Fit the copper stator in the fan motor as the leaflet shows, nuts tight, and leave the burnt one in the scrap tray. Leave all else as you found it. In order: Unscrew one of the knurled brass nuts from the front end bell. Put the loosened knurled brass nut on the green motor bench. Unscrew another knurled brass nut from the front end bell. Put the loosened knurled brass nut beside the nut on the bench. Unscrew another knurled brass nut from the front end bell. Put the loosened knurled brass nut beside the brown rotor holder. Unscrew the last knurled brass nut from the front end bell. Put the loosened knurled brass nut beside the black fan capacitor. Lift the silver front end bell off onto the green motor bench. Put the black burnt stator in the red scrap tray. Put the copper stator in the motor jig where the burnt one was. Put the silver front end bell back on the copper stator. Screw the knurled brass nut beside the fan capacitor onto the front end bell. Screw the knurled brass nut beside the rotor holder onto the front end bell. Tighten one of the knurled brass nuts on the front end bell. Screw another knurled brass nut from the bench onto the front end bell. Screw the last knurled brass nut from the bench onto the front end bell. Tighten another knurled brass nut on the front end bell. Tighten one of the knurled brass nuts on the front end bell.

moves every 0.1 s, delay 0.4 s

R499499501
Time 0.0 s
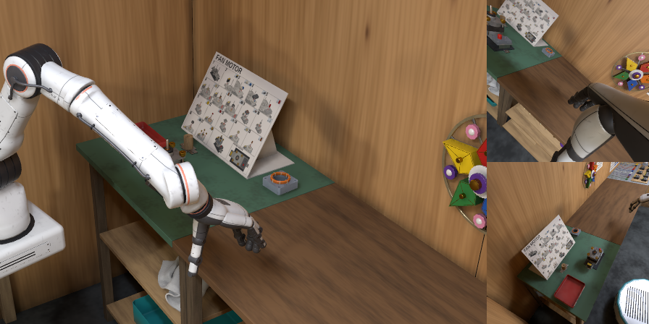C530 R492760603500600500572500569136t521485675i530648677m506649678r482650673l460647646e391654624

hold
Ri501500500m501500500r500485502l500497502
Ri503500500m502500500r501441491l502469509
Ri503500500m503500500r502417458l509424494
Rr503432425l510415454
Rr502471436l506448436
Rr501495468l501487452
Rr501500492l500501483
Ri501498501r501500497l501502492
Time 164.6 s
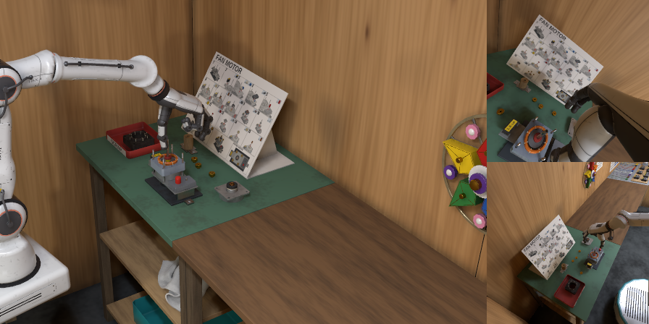C530 R463760744501600501583499556100t521505677i534627678m509627678r486557593l469556582e359675656

R538526487500500498500
R535523488
R527518491
R518512493
R508506496
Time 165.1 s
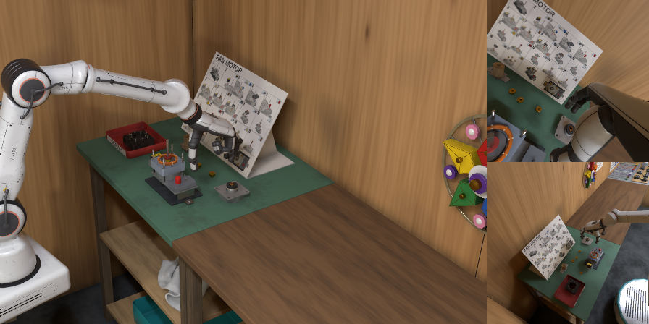C530 R485774737500600501583499556100t521505677i534627678m509627678r486557594l470555585e375679664

hold
hold
hold
R500507500
R500514500
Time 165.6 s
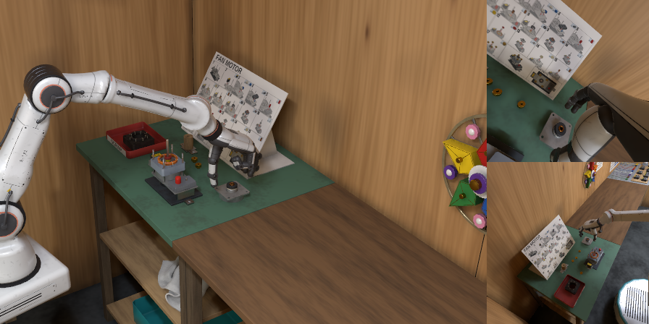C530 R498783732501600501583499556100t521505677i534627678m509627678r486557594l470555585e385684666

R499518499
R499516499
R499515499
R499512500
R499506499
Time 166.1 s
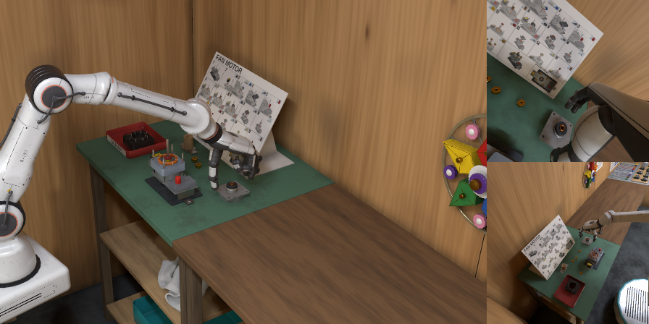C530 R498786733502600501583498556100t521505677i534627678m509627678r486557594l470555585e386684667

R499501499
hold
hold
hold
Rt500502500i500498500m500497500
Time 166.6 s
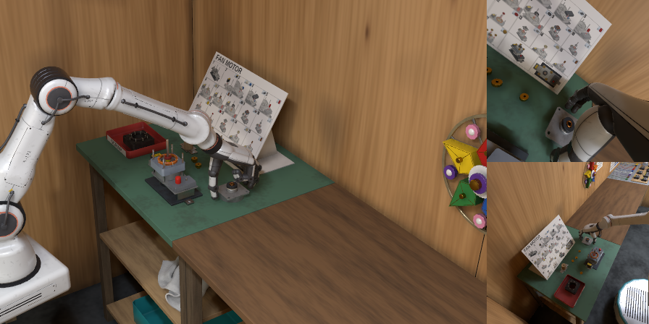C530 R498793733502600501583498556100t521505677i534627678m509627678r486557594l470555585e388686668

Rt500504500i500496500m500495500
Ri500496500
Rt500504500i500496500m500495500
Rt500504500i500496500m500495500
Ri500496500m500495500
Rt500504500i500496500m500495500
Rt500504500i500495500m500495500
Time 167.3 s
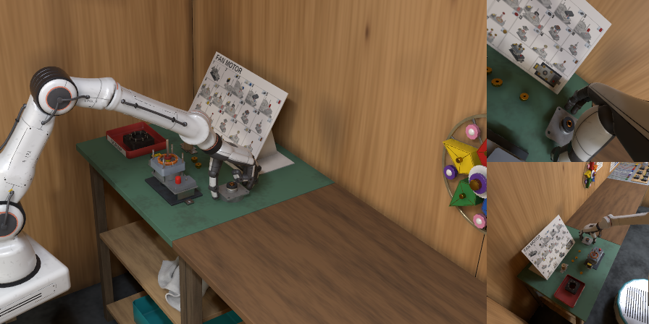C530 R498793732502600501583498556093t521509677i534623678m509623678r486557594l470555585e388686668

Ri500495500m500495500
Rt500504500i500495500m500500499
Rt500499500i500500499m500499500
Rt500506500i500498500m500496499r500501499l500501499
Rt501513499i499494500m500492499r500500496l500500496
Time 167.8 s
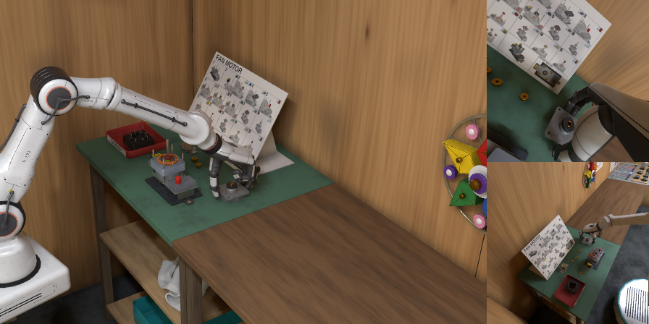C530 R498793732502600501583498556080t521514677i534616678m509615678r486557594l470555585e388686668

Rt501519498i499491499m500491498r500500496l501500496
Ri499492499m500491498r500500496l501501496
R500496500t501519498i499490499m500489498r500500496l501501496
R500493500r500500496
R499485500r500501496l500501497
R499478499t500519498r500501496l500501497
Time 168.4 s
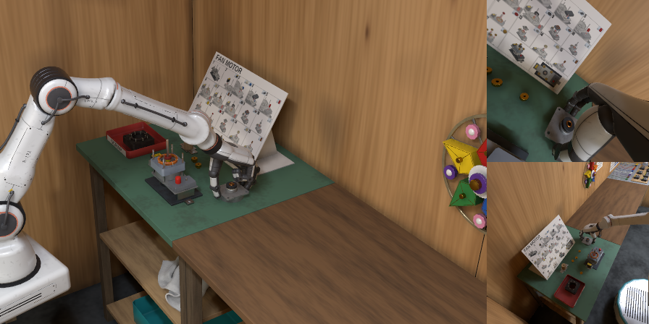C530 R498794732502600501583498556077t522516677i534614678m509614678r486557590l470555581e388686668

R498467500
R495460501r500501496l500501497
R488454503
R480455505
R471459509r499502498l500501499
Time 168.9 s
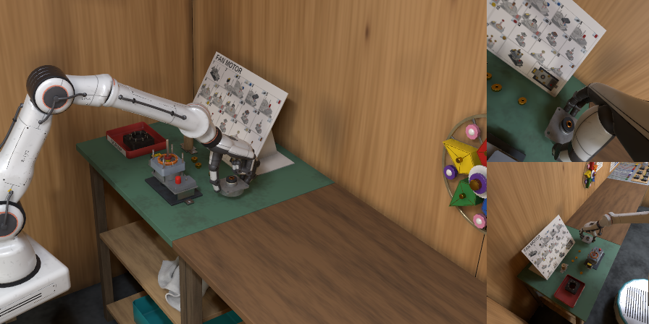C530 R498787732502600501583498556077t522516677i533614678m509613678r486557584l470557576e387685667

R465466511
R460471512
R457474512r500502499
R456476512
R456477512
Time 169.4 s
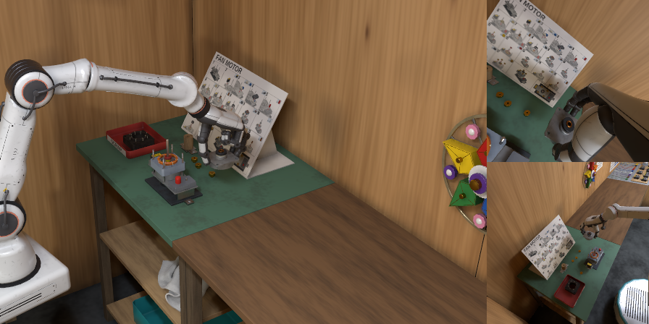C530 R488765736502600501583497555077t521516677i533614678m509613678r486559580l469559573e376679663

R456477513
R456478513
R459487511
R466498509
R479512506
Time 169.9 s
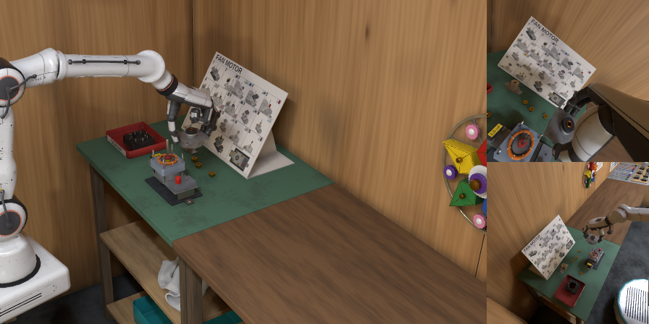C530 R465751743503600501583497555077t521516677i533614678m509613678r486561579l469559572e360675656

R492521502
R499522500
R500516499
R500507499
hold
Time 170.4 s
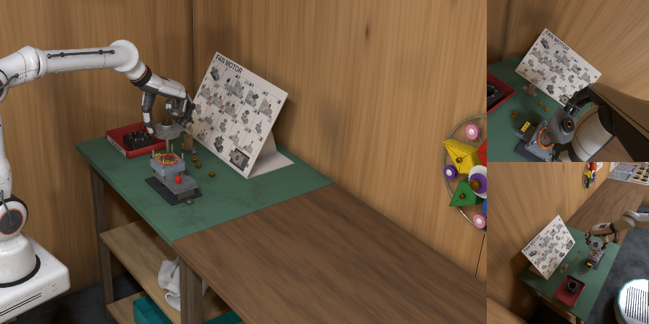C530 R449750748503600501583497555077t521516676i533614678m509613678r486561579l469559572e351674651

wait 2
R500500499
R500502500500499500500
R500504500
R500504499
R500504499
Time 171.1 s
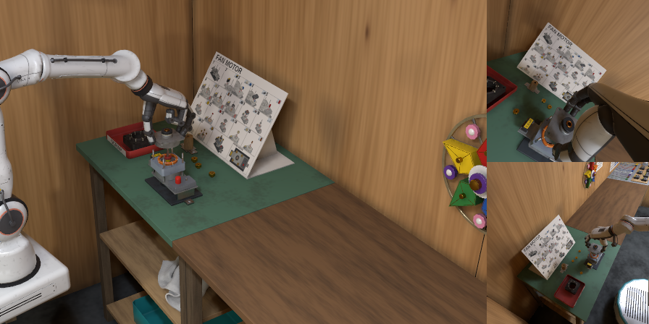C530 R449756748502600501583498556077t521516676i533614678m509613678r486561579l469559572e352674652

R500503499
R500504499
R500504499
R499504499
R499503499
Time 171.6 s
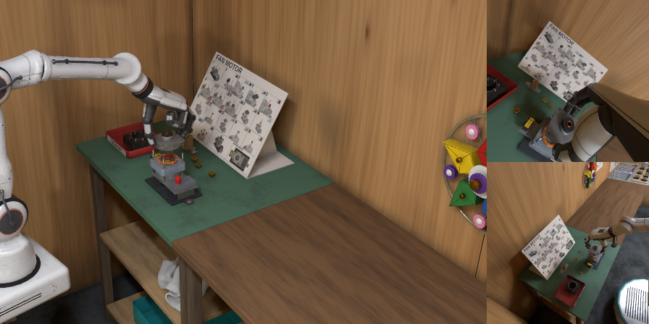C530 R449758748502600501583498556077t521516676i533614678m509613678r486561579l469559572e353674652

hold
hold
hold
R500500500
R500502499
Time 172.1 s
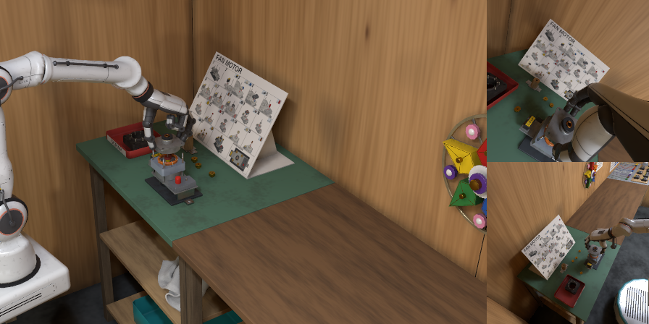C530 R449761748502600501583498556077t521516676i533614678m509613678r486561579l469559572e353674652

R500504499
R500504499
R500504499
R500504499
R499504499
R499504499
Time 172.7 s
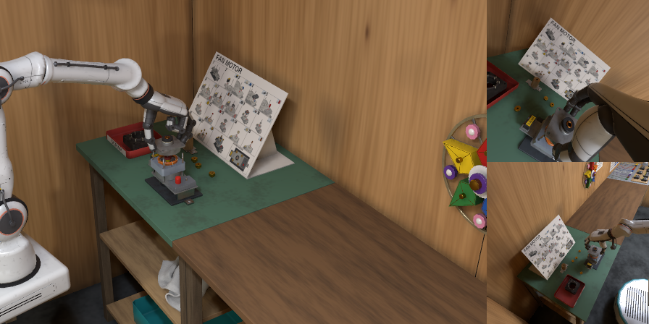C530 R449763748502600501583498556077t521516676i533614678m509613678r486561579l469559572e353674653

R500504499i500491499
R500504499
R500504499
R500503499
R500504499
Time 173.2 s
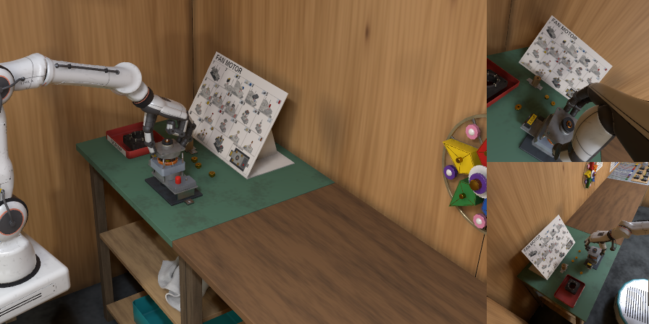C530 R449766748502600501583498556077t521516676i533614678m509613678r486561579l469559572e354674653

R499504499
R499504499
R500504500
R500504500
R500504499
